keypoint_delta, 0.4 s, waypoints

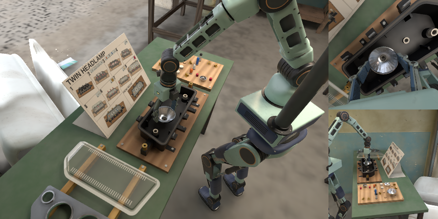R 48 696 611, 0 100 1, 77 -1 64, 92. Base. Camera 765, 5 74 67, 100 -6 0

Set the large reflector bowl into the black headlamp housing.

R501509500503499501496501495 B500500500
